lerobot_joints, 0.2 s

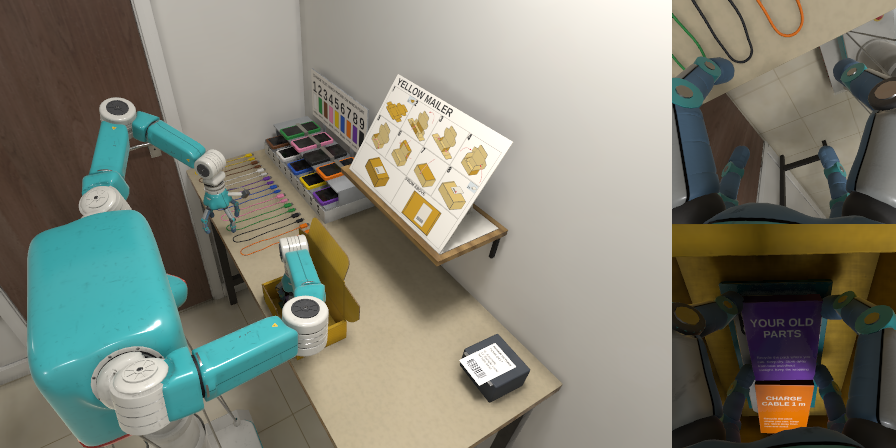R joints 84 14 -82 75 -95 79 -57, 442 34 883, 0 1 -100, 71 -71 -1, 78, tips 0 -47 123, 42 0 123, 0 45 123, -44 0 123. L joints 100 95 -108 131 -82 68 -20, 332 368 980, -1 -2 -100, 35 -94 1, 96, tips 0 55 123, 55 0 123, 0 -55 123, -55 0 123. Torso joints 463. Base. Camera 152 -762 1900, 35 67 -65, 89 -46 0
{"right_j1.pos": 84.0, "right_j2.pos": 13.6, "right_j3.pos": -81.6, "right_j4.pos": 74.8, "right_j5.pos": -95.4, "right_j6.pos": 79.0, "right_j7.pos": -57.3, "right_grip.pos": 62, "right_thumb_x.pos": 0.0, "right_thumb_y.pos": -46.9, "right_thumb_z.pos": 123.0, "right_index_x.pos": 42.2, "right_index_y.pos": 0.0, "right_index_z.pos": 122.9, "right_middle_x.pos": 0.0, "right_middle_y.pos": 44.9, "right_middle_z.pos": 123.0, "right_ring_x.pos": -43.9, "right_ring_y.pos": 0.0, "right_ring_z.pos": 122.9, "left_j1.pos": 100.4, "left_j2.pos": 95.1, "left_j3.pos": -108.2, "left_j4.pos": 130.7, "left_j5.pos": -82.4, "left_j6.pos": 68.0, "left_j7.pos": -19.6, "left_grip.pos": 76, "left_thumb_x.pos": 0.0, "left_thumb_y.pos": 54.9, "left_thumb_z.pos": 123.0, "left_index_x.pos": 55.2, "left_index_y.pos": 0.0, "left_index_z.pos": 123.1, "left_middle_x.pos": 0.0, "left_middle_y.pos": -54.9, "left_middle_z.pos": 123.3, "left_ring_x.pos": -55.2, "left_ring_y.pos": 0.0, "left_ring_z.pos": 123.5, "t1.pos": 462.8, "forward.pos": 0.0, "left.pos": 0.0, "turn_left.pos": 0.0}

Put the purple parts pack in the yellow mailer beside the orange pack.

{"right_j1.pos": 84.0, "right_j2.pos": 13.6, "right_j3.pos": -81.6, "right_j4.pos": 74.8, "right_j5.pos": -95.4, "right_j6.pos": 79.0, "right_j7.pos": -57.3, "right_grip.pos": 63, "right_thumb_x.pos": 0.0, "right_thumb_y.pos": -48.5, "right_thumb_z.pos": 123.0, "right_index_x.pos": 43.8, "right_index_y.pos": 0.0, "right_index_z.pos": 122.9, "right_middle_x.pos": 0.0, "right_middle_y.pos": 46.5, "right_middle_z.pos": 123.0, "right_ring_x.pos": -45.5, "right_ring_y.pos": 0.0, "right_ring_z.pos": 122.9, "left_j1.pos": 100.4, "left_j2.pos": 95.1, "left_j3.pos": -108.2, "left_j4.pos": 130.7, "left_j5.pos": -82.4, "left_j6.pos": 68.0, "left_j7.pos": -19.6, "left_grip.pos": 76, "left_thumb_x.pos": 0.0, "left_thumb_y.pos": 54.7, "left_thumb_z.pos": 123.0, "left_index_x.pos": 55.3, "left_index_y.pos": 0.0, "left_index_z.pos": 123.2, "left_middle_x.pos": 0.0, "left_middle_y.pos": -55.1, "left_middle_z.pos": 123.3, "left_ring_x.pos": -55.2, "left_ring_y.pos": 0.0, "left_ring_z.pos": 123.5, "t1.pos": 462.9, "forward.pos": 0.0, "left.pos": 0.0, "turn_left.pos": 0.0}
